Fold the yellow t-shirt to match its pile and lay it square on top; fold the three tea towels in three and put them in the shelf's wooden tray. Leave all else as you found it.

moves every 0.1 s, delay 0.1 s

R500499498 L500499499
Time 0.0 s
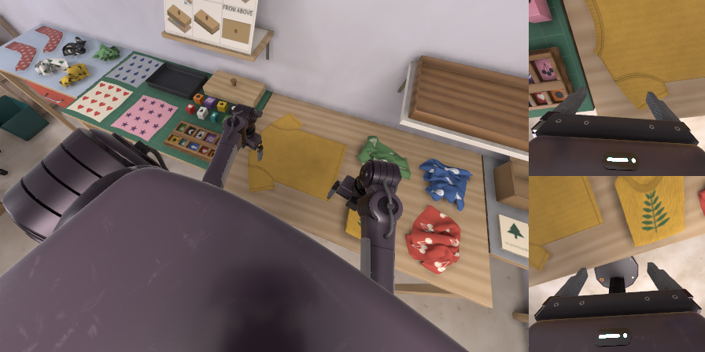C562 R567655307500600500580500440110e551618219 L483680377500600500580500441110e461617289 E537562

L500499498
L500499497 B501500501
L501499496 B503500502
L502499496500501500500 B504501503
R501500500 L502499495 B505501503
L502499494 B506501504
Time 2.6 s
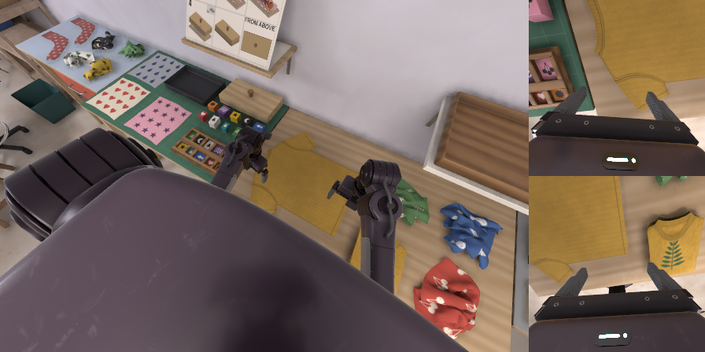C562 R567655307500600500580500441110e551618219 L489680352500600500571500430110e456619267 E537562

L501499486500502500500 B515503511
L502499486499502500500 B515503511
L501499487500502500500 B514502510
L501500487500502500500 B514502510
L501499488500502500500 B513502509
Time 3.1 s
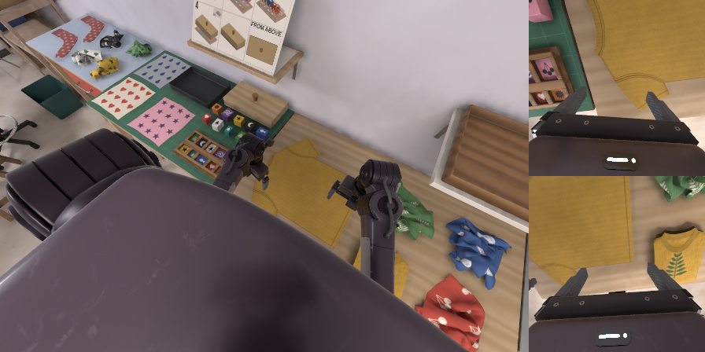C562 R567655307500600500580500441110e551618219 L490680344500600500568500427110e454619262 E537562

L501499488 B512502509
L501499489500501500500 B511501508
L501499490500502500500 B510501507
L501500491 B509501506
L501500492500501500500 B508501506
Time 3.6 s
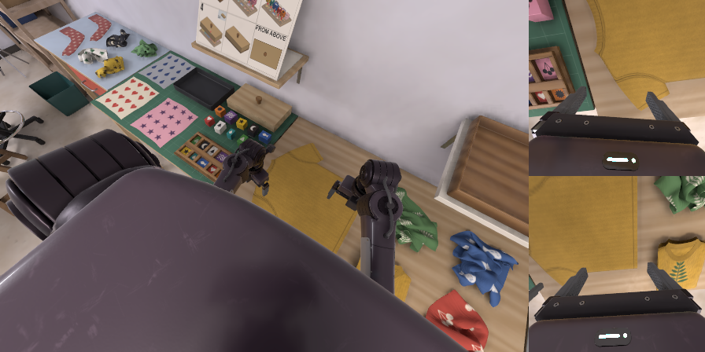C562 R567655307500600500580500441110e551618219 L491680339500600500566500425110e452618258 E537562

L500499492 B507501505
L500499493500501500500 B506501504
L500499495 B505501503
L500499496 B504501503
hold
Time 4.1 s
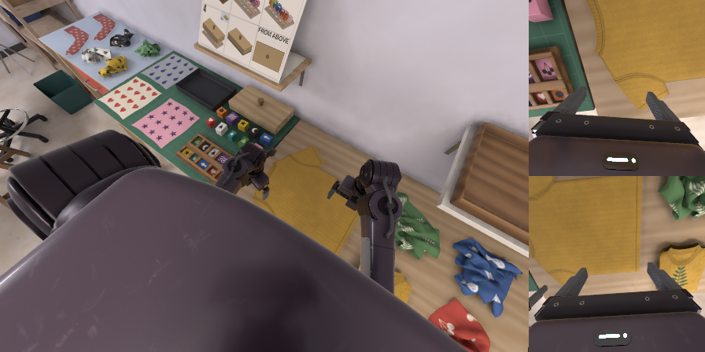C562 R567655307500600500580500441110e551618219 L491680336500600500564500423110e450617255 E537562

L500500498 B501500501
hold
L500499498
hold
hold
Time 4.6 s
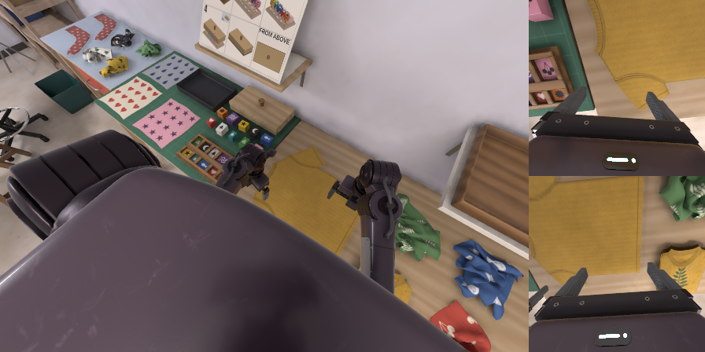C562 R567655307500600500580500441110e551618219 L491680335500600500564500424110e450617255 E537562

hold
E490500
E465500
E432500
E404500
E391500
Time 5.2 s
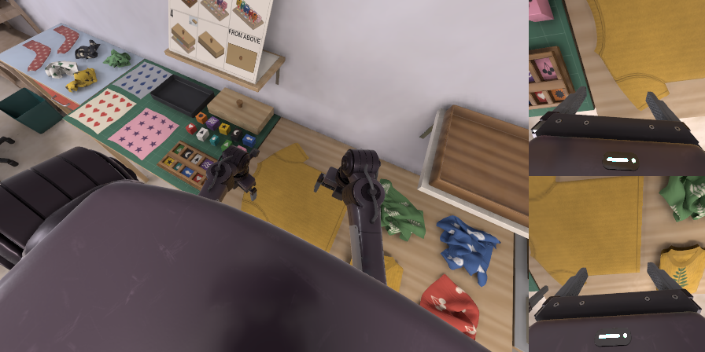C562 R553655318500600500590500456110e553618229 L474680332500600500577500436110e447617246 E526562

E397500
E421500
hold
hold
hold
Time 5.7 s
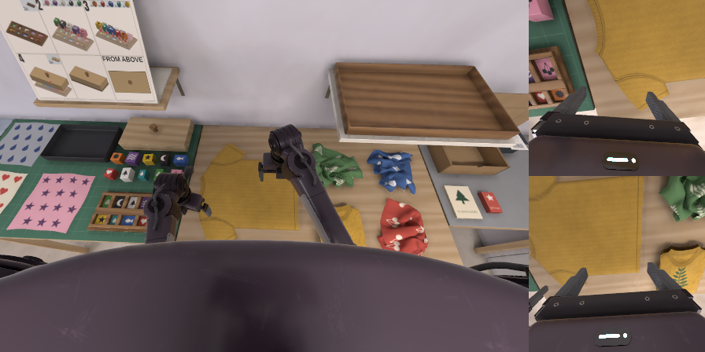C562 R512655332500600500600500499110e551618252 L435680311500600500597500476110e448617222 E501562

hold
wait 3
R501500499
R501504499e499504501 L501498499e501504501
R501509499e499509501 Le502510501
R500512499e499514501 Le503514501
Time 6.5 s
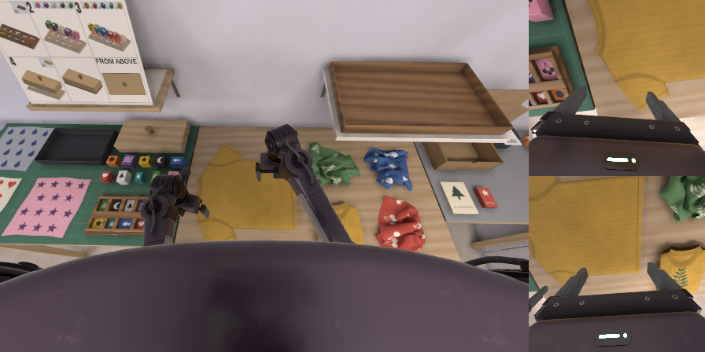C562 R511655332500600500600500500110e550618252 L434679310500600500597500477110e448617221 E500562

R500513499e500515502 Le503515502
R501513499e500514501 L500500499e503515502
R501510499e499511501 Le502512502
R500505499e499506501
hold
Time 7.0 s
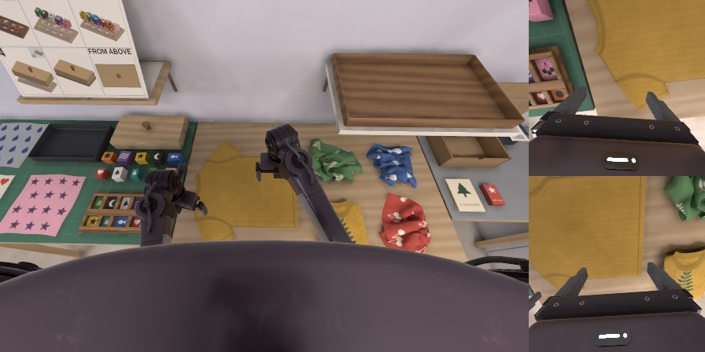C562 R511655332500600500600500500110e550618252 L434672310500600500597500477110e450617221 E500562

hold
hold
hold
R503505494502500500495 L504503496502499500495
R506511490504500500488 L508506493504498500488
R508514486505500500500 L511507489505497499500
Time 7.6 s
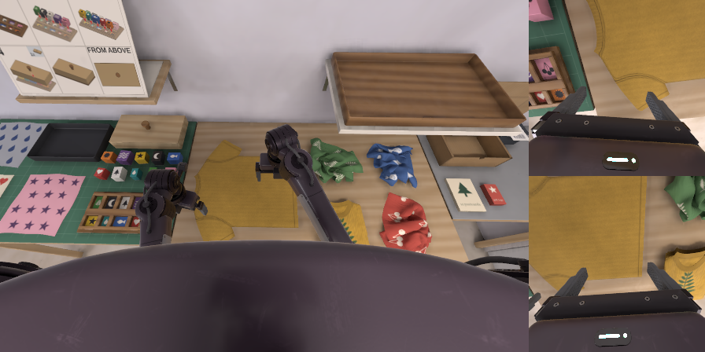C562 R511656331500600501600500500110e552618251 L434672309500600501597500477110e450617220 E500562

R508516485506500500479 L512508488506497499479
R509519484506500500500 L513510488506497499500
R510521484506500500478 L514512488507497499488
R510522483507500500500 L515513487507496500500
R510522482508500500490 L515513486508496500490
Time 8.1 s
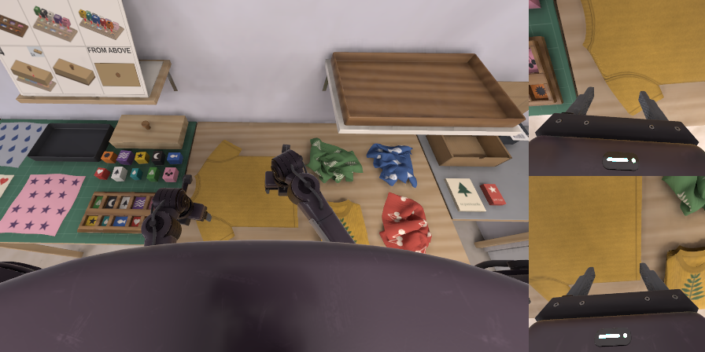C562 R516666324500599512600500500080e562619240 L441678304501599512599501483080e449612208 E500562

R510523481508500501500 L515513485508496499500
R511523480508500501491 L516513485508496498491
R511523481508500500500 L516512486508496499500
R510523482508500500491 L516512486508497499491
R510522483507500500500 L515513487507497499500
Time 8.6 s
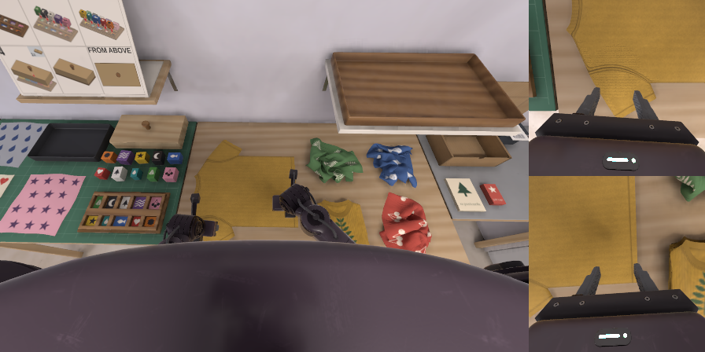C562 R521679314500596527600500500061e580615232 L449685297501596526600501491061e439605196 E500562

R509521483507500500493 L514512487507496499493
R508519484506500500500 L513510487507497499500
R508517485506500500495 L511509488506497499495
R507515487505500500500 L510509490505497500500
R505512489504500500500 L508507492504498500500
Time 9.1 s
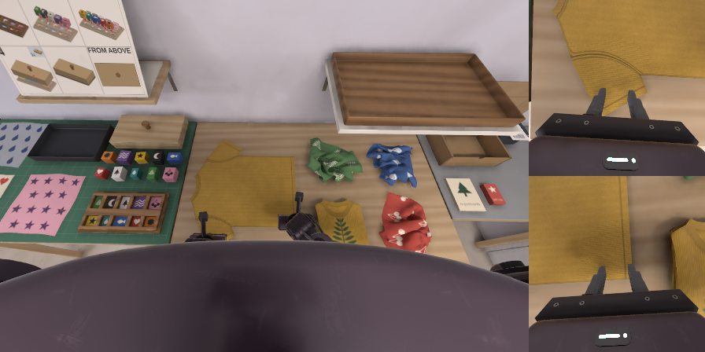C562 R526690306500592539600500500040e593610233 L456691290501592539600500498040e438601190 E500562

R502507493 L504504495
R501502498501500500500
hold
hold
R499501500 L499501501
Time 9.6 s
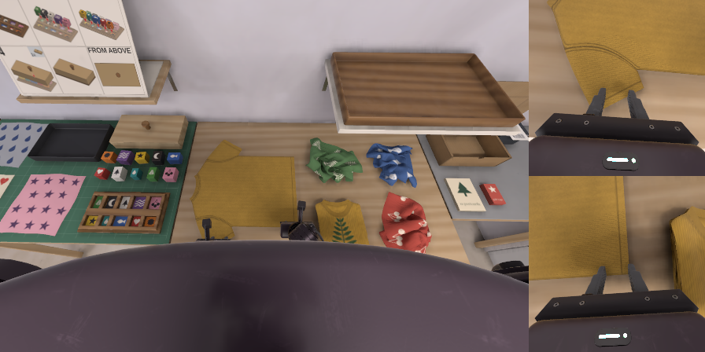C562 R528694303500591542600500500040e594609232 L459693288500591542600500499040e439600189 E500562

R499503501 L499503502
R499504501 L499505503
R499505501 L498506504
R498505501 L498505503
R498504501 L499504502
